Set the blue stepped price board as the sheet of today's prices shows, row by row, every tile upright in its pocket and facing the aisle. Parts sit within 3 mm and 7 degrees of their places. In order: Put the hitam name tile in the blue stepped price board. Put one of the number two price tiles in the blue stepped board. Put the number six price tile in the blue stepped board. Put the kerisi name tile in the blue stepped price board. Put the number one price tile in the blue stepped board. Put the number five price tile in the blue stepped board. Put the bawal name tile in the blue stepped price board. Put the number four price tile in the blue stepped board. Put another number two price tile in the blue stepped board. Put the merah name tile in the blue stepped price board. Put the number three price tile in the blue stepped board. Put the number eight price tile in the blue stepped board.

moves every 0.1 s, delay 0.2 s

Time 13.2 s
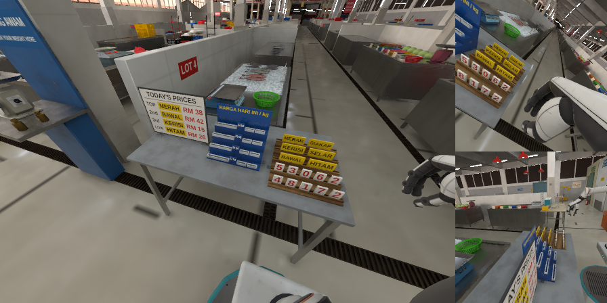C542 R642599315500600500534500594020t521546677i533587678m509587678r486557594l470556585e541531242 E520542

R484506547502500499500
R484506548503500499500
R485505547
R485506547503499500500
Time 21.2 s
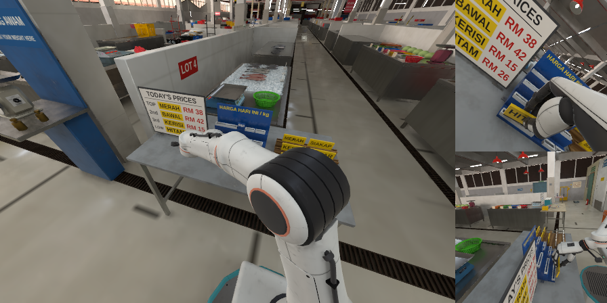C542 R485634407517595526530470591003t521553676i534576679m509578678r485561579l469559572e522542280 E520542

hold
hold
R502498499
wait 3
R501500500501501500500
R502501502501502500500
R503501503501502501500
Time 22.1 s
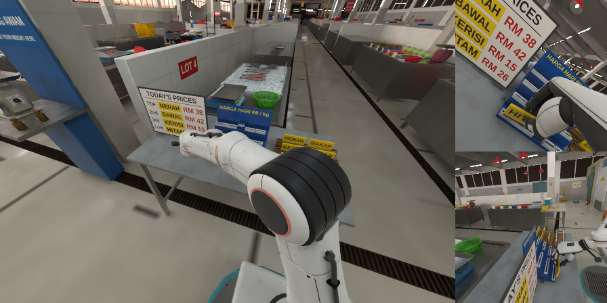C542 R485634407517595526530470591003t521553676i534576679m509578678r485561579l469559572e523542280 E520542

R503501503501502501500
R503501503501503501500
R503501503502503501500
R503501503502502501500
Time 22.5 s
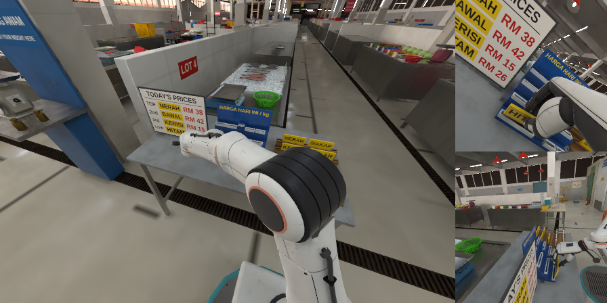C542 R486635408517595527533469589003t521553676i534576679m509578678r485561579l469559572e522542281 E520542

R502502502
R501503501500501501500
R501504499
R501504499
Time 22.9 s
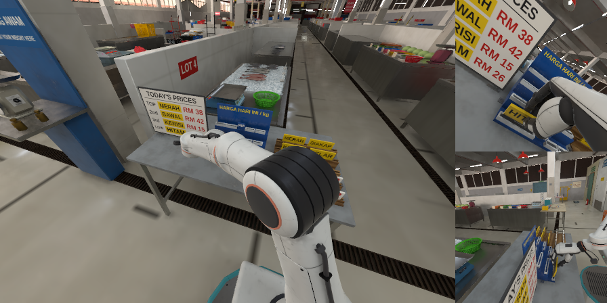C542 R486636410516594528536468588003t521553676i534576679m509578678r485561579l469559572e521543282 E520542

R500504499t504514496m500494498
R499503499
R498501500
R499500500501500501500
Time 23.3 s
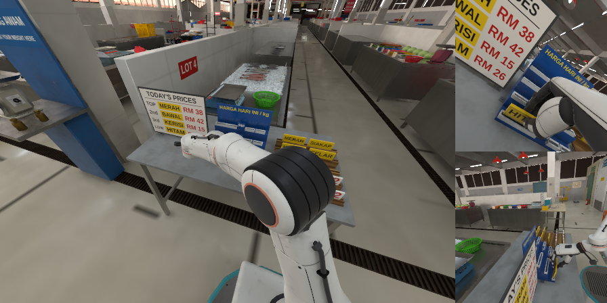C542 R487638410516595528537468587003t521553676i534576679m509578678r485561579l469559572e521544283 E520542

R501501499502499504500
R503502498502498505500
R504502499501498505500
R503502500501499503500
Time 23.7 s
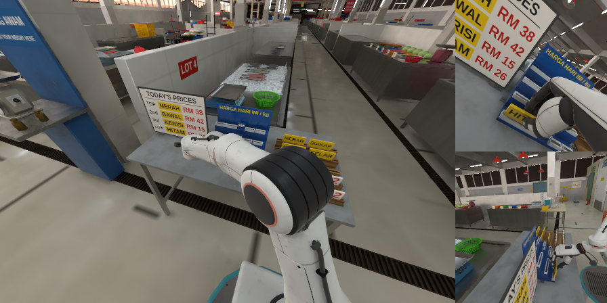C542 R486639410514595529537468587003t522553677i534576679m509578678r485561579l469559572e521544283 E520542

R503501502
R502501504
R502502504
R503502503
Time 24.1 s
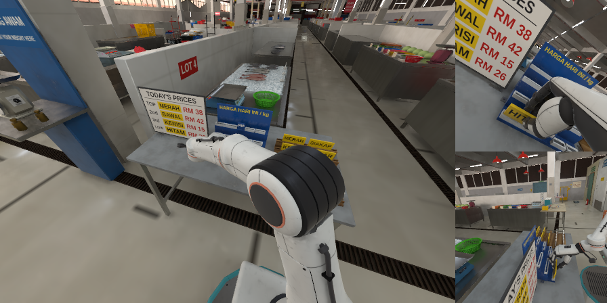C542 R487641411509595531537468587003t522553677i534576679m509578678r485561579l469559572e523543282 E520542

R503501503
R502501503
hold
hold
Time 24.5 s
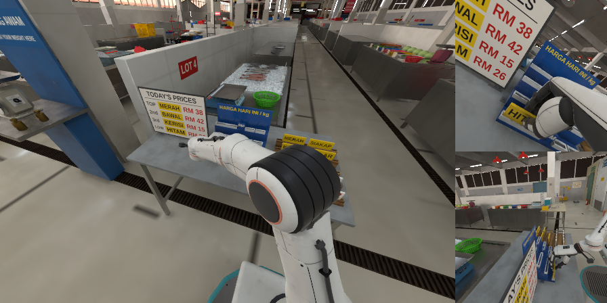C542 R488642412509595530537468588004t522553677i535577679m509578679r485561579l469559572e523544284 E520542

R501500500t503511497i498493498m499495497
R501499500t501504499i499498499m500498499
Rt500499500i500501500m500501500
Rt500499500m500501500
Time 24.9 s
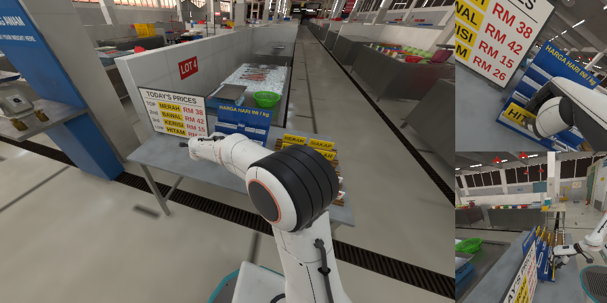C542 R488642413509595530537468588004t522553677i535577679m509579679r485561579l469559572e523544284 E520542

Rt500498500i500502500m500502500
R501499499t500498500i500502500m500503500
R501493498t500495500i500507500m500507500r500499502l500499502
R501486497t500494500m500508500r501496504
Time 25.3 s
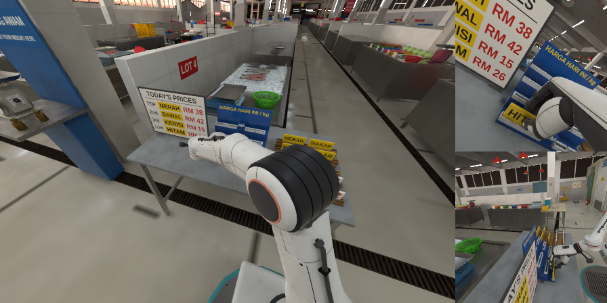C542 R488642413509595531537468587008t521551677i535579679m509580679r485561579l469559572e523544284 E520542

R506481494t500497500i499505499m500504499r500498508l501497507
R513480491499500500500t500501500i499501499m500500499r500499506l501499504
R528483488498500500500r500500504l501498507
R541487485498500500500t500500499i500502500m500501500r500500503l501499506
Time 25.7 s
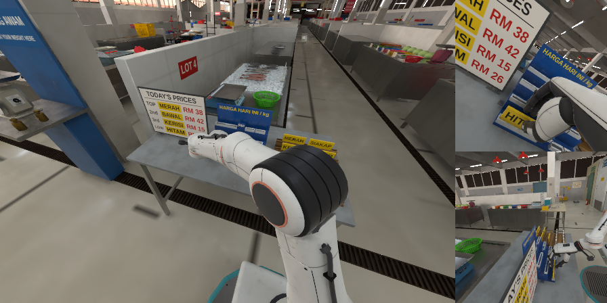C542 R489637412509595531537468587020t521545677i534585679m509587678r486557584l469558575e524542281 E520542

R548492483497500501500t500499500r500500503
R550495482497499500500r500500503
R550496483497499500500r500500503l501500501
R551496483r500500503
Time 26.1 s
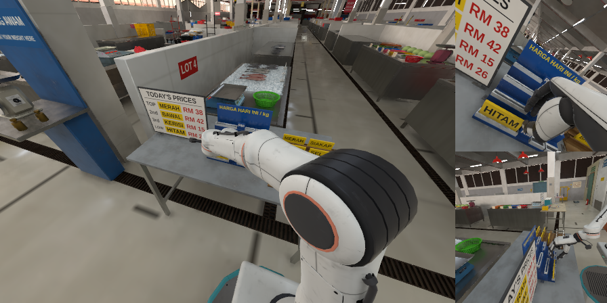C542 R504632406509596528537471588020t521546676i534587678m509587678r486558590l469556583e533536272 E520542

R551496483498500500500
R551497482497500500500
R550496483497500500500
R549496483497500500500
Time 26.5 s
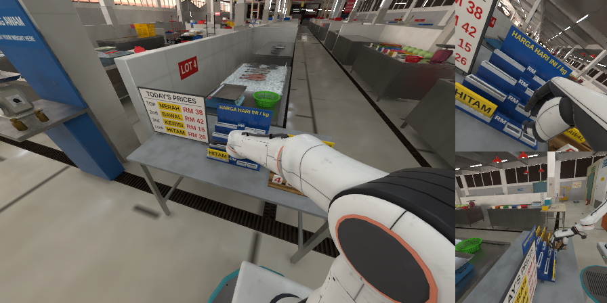C542 R526631398508596525535474590021t521546677i534587678m509588678r486558593l470556584e542532262 E520542

R551496483497500500500
R551496483498500500500
R551496483498500500500
R550496483497500500500
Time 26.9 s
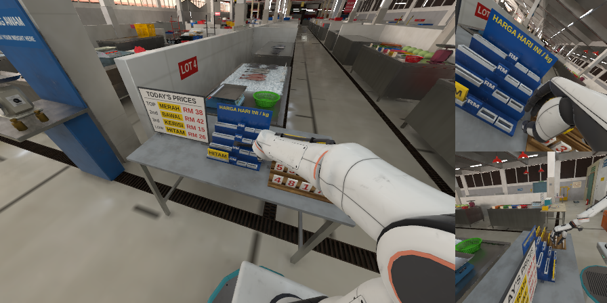C542 R547630391507598521535478591021t521546677i534587678m509588678r486558593l470556584e546531252 E520542

R550496483
R549497484498500499500
R548497484497500499500
R547496484497500500500
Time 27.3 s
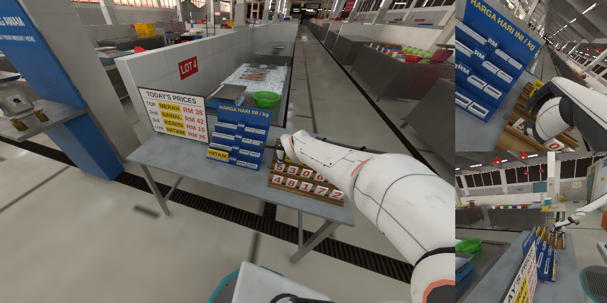C542 R569629383505598518534481592021t521546677i534587678m509588678r486558593l470556584e547530246 E520542

R546496484498500500500
R548497484498500499500
R550497483497500499500
R550498483497499500500
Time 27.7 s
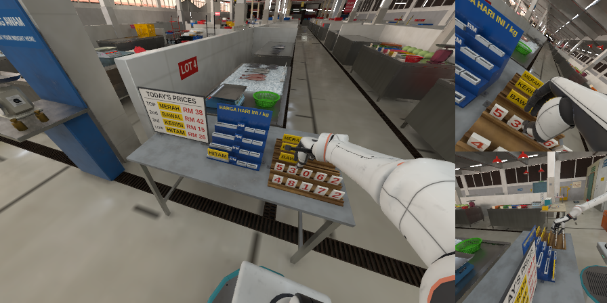C542 R588627376505599515534485593021t521546677i534587678m509588678r486558593l470556584e547530244 E520542

R550498483497499500500
R550498483497500499500
R547498483497500499500
R542499485
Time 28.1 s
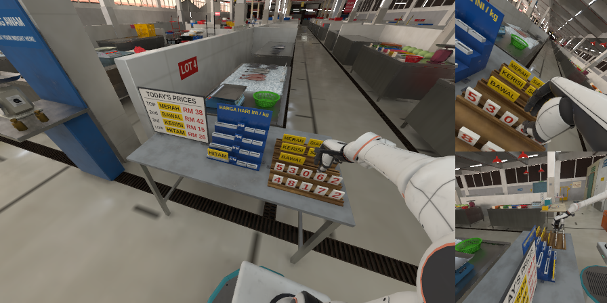C542 R610627369503599511533489594021t521546677i534587678m509588678r486558593l470556584e549531248 E520542

R531503489498500499500
R519508493
R508509497
R502508498
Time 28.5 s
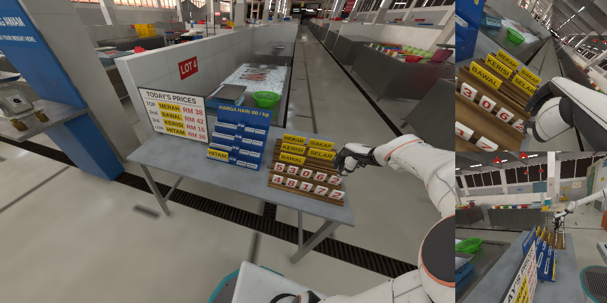C542 R628627363503600508532491594021t521546677i534587678m509588678r486558593l470556584e554531253 E520542

R500505499
R500503499
R500501499500500500500
hold
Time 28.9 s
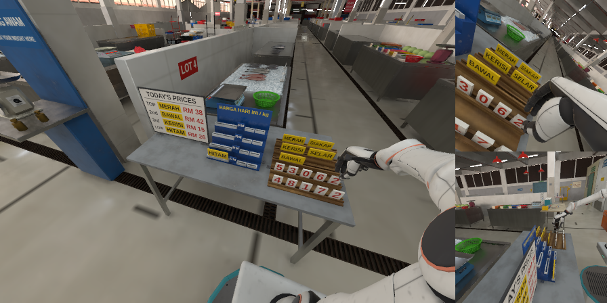C542 R630630362504600507532492594021t521546677i534587678m509588678r486558593l470556584e556531254 E520542

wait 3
R499499500
R498499500
hold
hold
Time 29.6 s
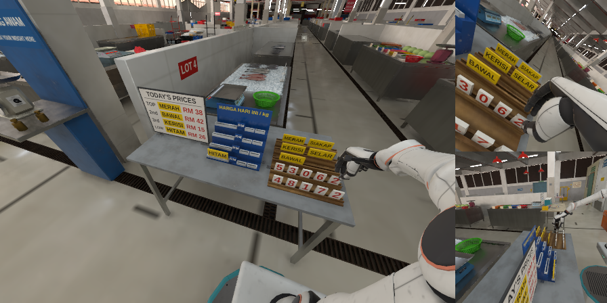C542 R630631362504600507532492594021t521546677i534587678m509588678r486558593l470556584e556532254 E520542

R500501499
R500505500
R500510501
R500517502500499501500
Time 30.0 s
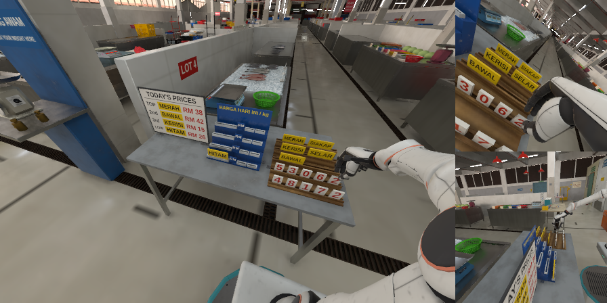C542 R630631362504600507532492594021t521546677i534587678m509588678r486558593l470556584e556531254 E520542

R501521501t500504500i500497500m500497500
R501518500t500506500i500495500m500495500
R500511499i500495500
R499504499t500505500i500495500m500495500
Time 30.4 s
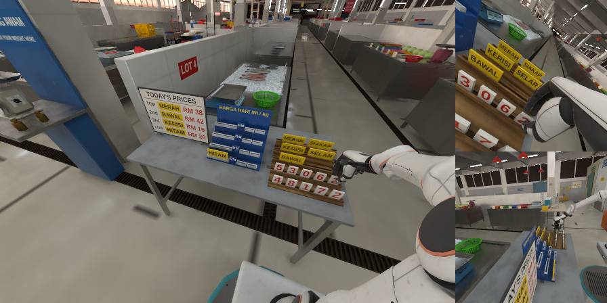C542 R630638363503600507531493595020t521546677i534587678m509587678r486558593l470556584e559532257 E520542

Rt500505500i500495500m500495500
Rt500505500i500494500m500495500
Rt500500499i500499500m500498500
R500498500t500506498i499498499m499498499
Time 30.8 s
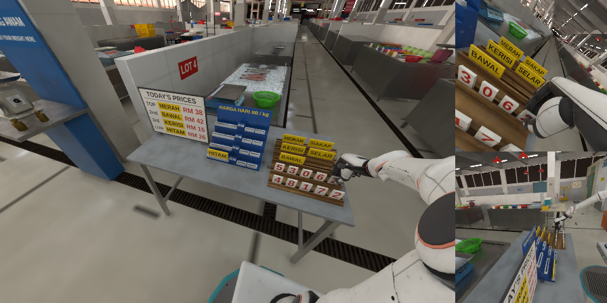C542 R630641363503600507531492595007t521553677i534580678m509581678r486558593l470556584e560532258 E520542

R500497500t501511496i499496498m499497498r500500496l500500497
R500491500t501515495i499494497m499495497l501500496
R499483499t501513496r500500496
R496469499m500494497r500500496l501501496
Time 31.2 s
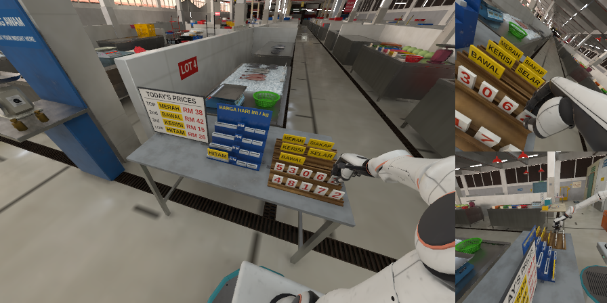C542 R630640363503600507531492595005t521554677i534579678m509579678r486558592l470556584e559532258 E520542

R492459500i498494498r500500496
R482460500501500500500r500501496l501501497
R472468500502500500500r500501496l500501497
R459478500502500499500
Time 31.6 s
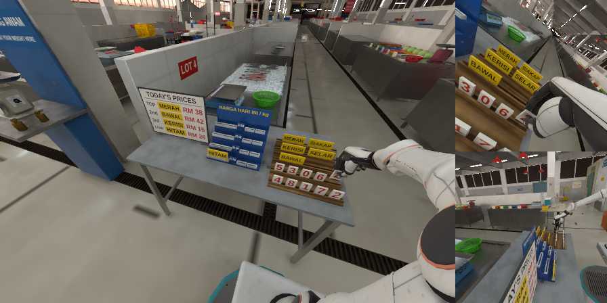C542 R628628363503600508532492595004t521555676i534579678m509579678r486557587l470557578e555531254 E520542

R451487500502500499500r499501496l500501497
R448495500502500500500
R447498500503499500500r499501497l500501498
R447500501503499500500
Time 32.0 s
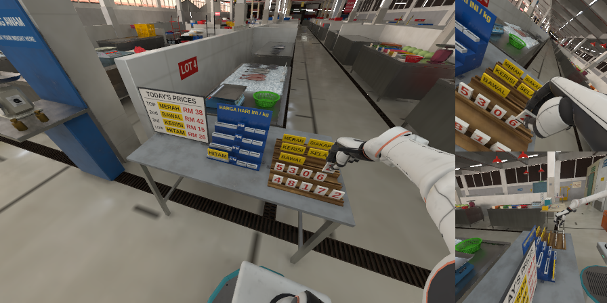C542 R612619363505599511532488594004t521555676i533579678m509579678r486558582l470558575e546530243 E520542

R446501502503500500500r500502499l500501499
R448502505502500500500
R450503507502499500500
R453505510503499501500
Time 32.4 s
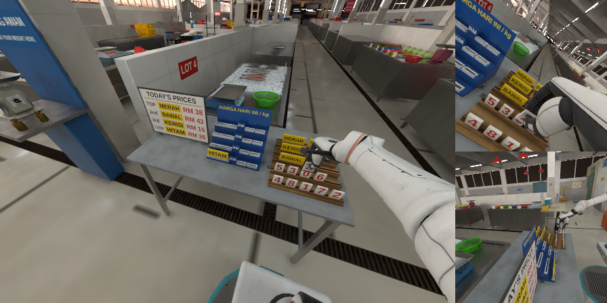C542 R589618364507599515532483593004t521555676i533579678m509579678r486559580l469559573e541532231 E520542

R454507512503500501500
R456508515502500501500
R457509518502499500500
R457511521503499500500
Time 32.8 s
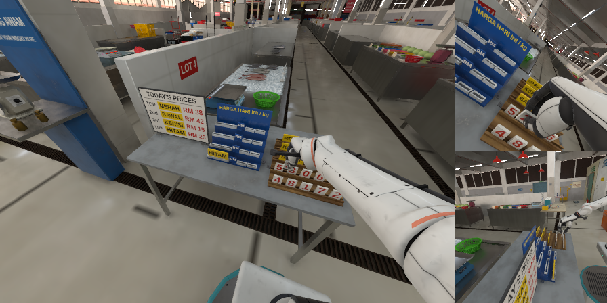C542 R569620369508598519531479593004t521555676i533579678m509579678r486560580l469559573e545532227 E520542

R456512524503500500500
R455513525503500501500
R455513525503500500500
R458512524504500500500
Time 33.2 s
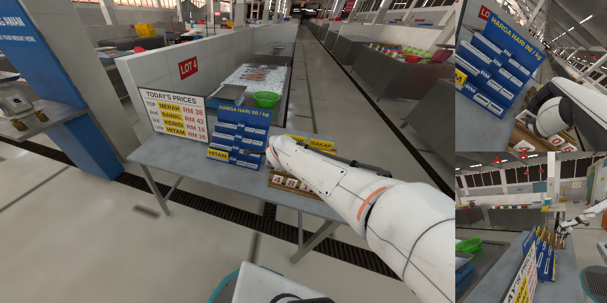C542 R550625378510597522531476592004t521555676i533579678m509579678r486560580l469559573e548531237 E520542

R458513524504499500500
R463513522503499500500
R471512519
R480510514502500500500
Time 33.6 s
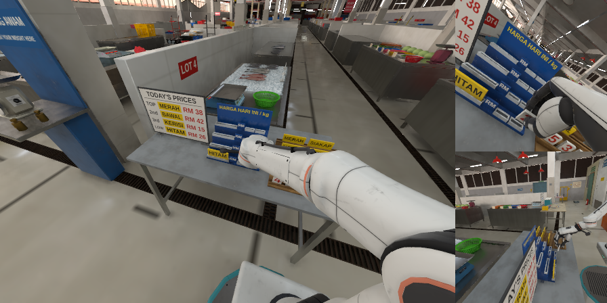C542 R531631390511596527531471591004t521555676i533579678m509579678r486560580l469559573e544531253 E520542

R490508508
R496506504
R500503502
R501500501
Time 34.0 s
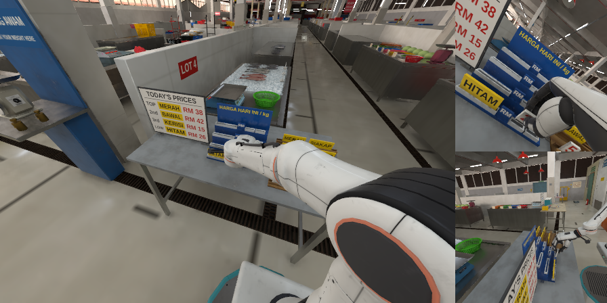C542 R521636397512595529530469590004t521555676i533579678m509579678r486560580l469559573e540533263 E520542

R501500500501500501500
hold
hold
hold
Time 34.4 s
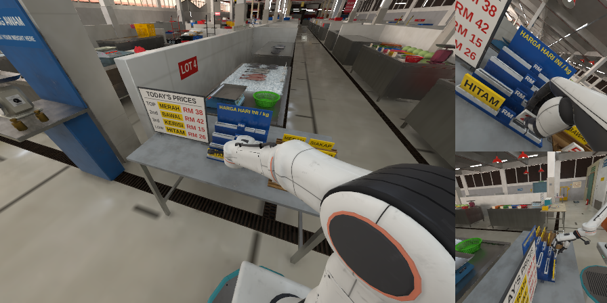C542 R520637398511595529530469590004t521555676i533579678m509579678r486560580l469559573e539533264 E520542

hold
hold
R501499499
R502499499
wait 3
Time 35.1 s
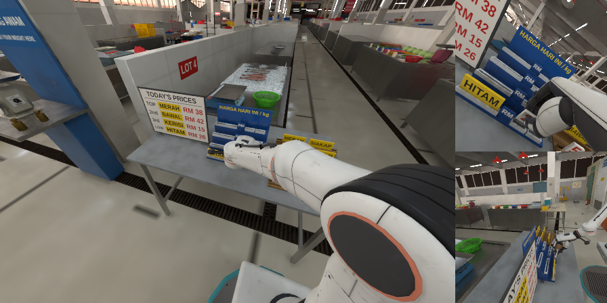C542 R521637398511595530531469590004t521555676i533579678m509579678r486560580l469559573e540533264 E520542

R501500499
R501502499
R501504499500499499500
R501504499
R501504499
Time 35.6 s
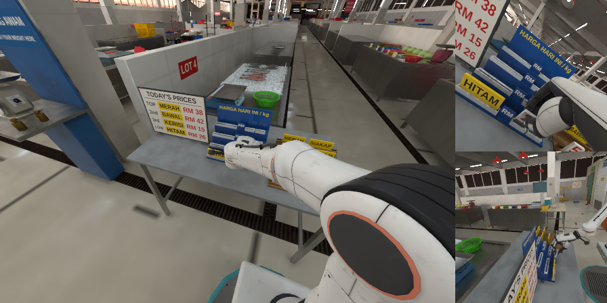C542 R521638398511595530530468590004t521555676i533579678m509579678r486560580l469559573e539533265 E520542

R501504499
R501504499
R501504499
R501504500
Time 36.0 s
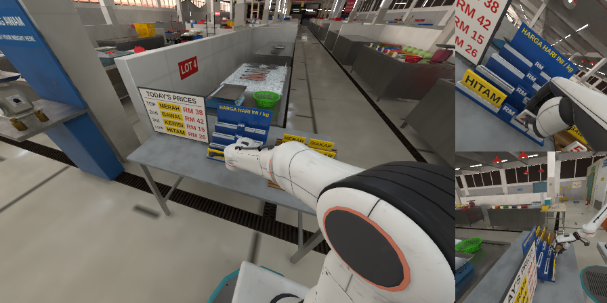C542 R521640398511595530529468590004t521555676i533579678m509579678r486560580l469559573e539533266 E520542

R501503501
R501502501
R502502502
R502502504
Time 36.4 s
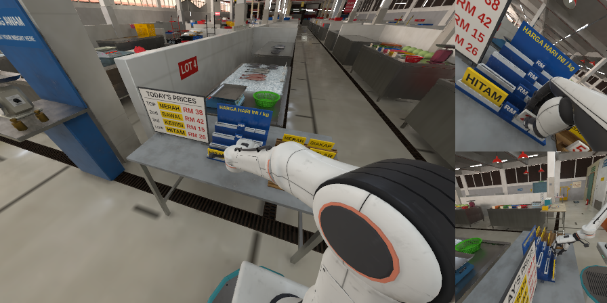C542 R521642398511595530529468590003t521555676i533579678m509579678r486560580l469559573e539534267 E520542

R503503504
R503502504
R503502503
R502503503
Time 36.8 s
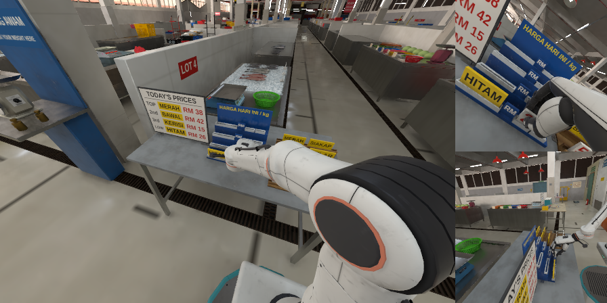C542 R522643400511595529529469590004t521555676i533580678m509580678r486560580l469559573e538534269 E520542

hold
R501500500
hold
hold
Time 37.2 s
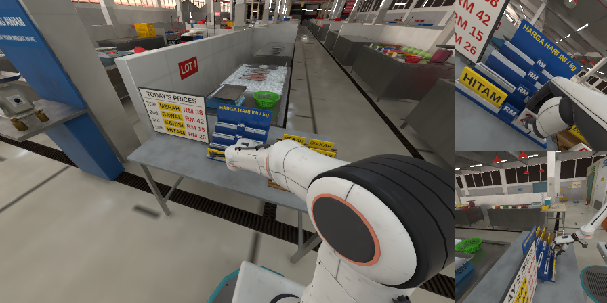C542 R522643401511595530529468590004t521555676i533580678m509579678r486560580l469559573e538535270 E520542

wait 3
R502500500t501511497r500501499
Rt500505499i500497499m500497499
Rt500499500i500501500m500501500r500499500
Rr500499500
Rt500499500i500502500m500502500
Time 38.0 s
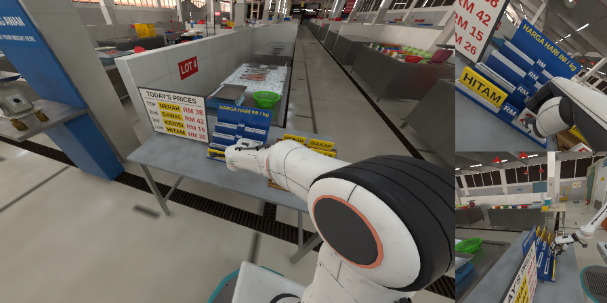C542 R522643400511595530529468590004t521554677i534580678m509579678r486561579l469559572e538534269 E520542

Rt500499500i500502500m500504500
R501498500t500498499i500504500m500505500
R501492499t500497499m500507501
R502485498t500497499m500508501
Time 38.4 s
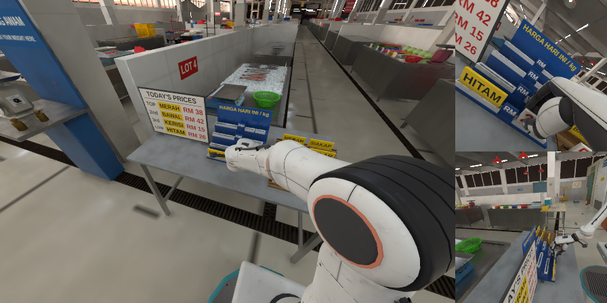C542 R522643400511595530529468590009t521551677i534582678m509579677r486560580l469559572e538534269 E520542

R508481495t500498500m500505501r500500502l500499501
R517481492499500501500m500501500r500498506l501498505
R532483488497500501500t500500501m500498500r500499505l500498504
R544487485496500501500t500498501i500502500m499500500r500498509l501498507
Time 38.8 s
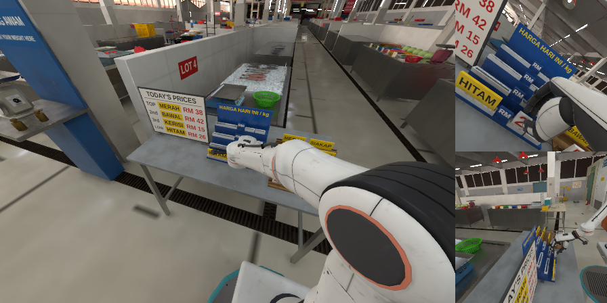C542 R524637399511595530530468590017t521548676i533585678m509587678r486560581l469559573e540533266 E520542

R550490484497500501500m500501500l500500505
R552493483497500501500r500499506
R552495483496501501500l501500502
R553494484496501501500r500500503l501500502
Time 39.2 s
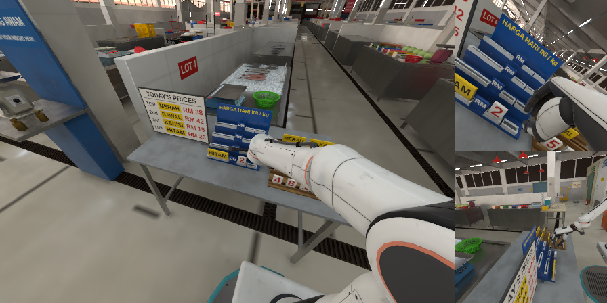C542 R543632392509596525530473592019t521547677i533587678m509587678r486557591l469557581e545531255 E520542

R548495485497500501500
R546495486497500501500l500499502
R543495486497501500500
R541495487497501500500
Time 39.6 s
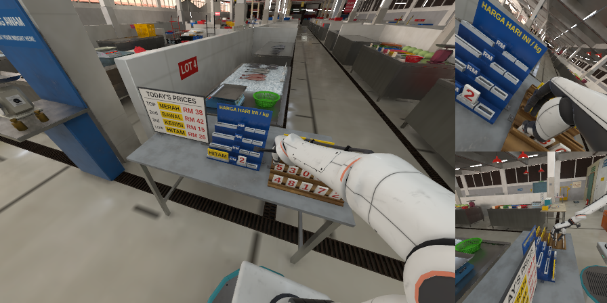C542 R564631385507598520530479593020t521546677i533587678m509587678r486557594l470557583e547530248 E520542

R541496487497501500500
R543495487497501500500
R544496486497500500500
R546496485497500501500
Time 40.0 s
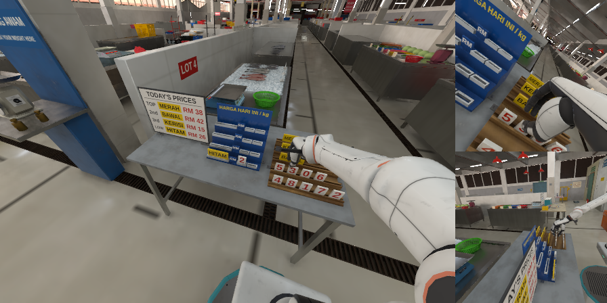C542 R582629380506599516532483593020t521546677i533587678m509587678r486557594l469556584e547530246 E520542

R550496484496500501500
R550496484496500500500
R545498485496500500500
R533502488
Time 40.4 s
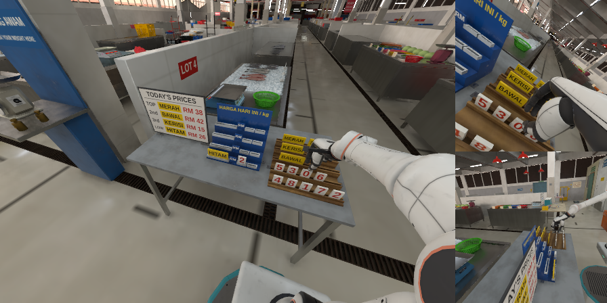C542 R602628373503599511532489594020t521546677i533587678m509587678r486557594l469556584e549531248 E520542

R521507493
R511509496499501499500
R504509498
R500506499
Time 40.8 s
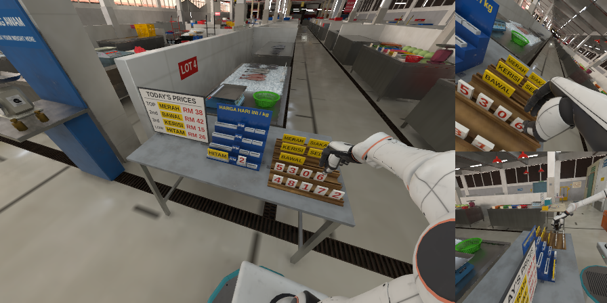C542 R614629369503600508532491594020t521546677i533587678m509587678r486557594l469556584e552531251 E520542

R499503499
hold
hold
hold
